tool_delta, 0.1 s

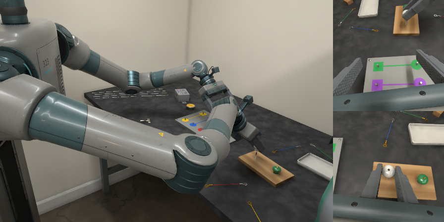R 357 542 843, 62 72 31, 45 0 -89, 29. L 293 517 1037, 51 64 -57, -75 1 -66, 124. Base. Camera 617, 1 43 90, 100 -3 0

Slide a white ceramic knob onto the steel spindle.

R494500506500500500472 L500500500 B500500500
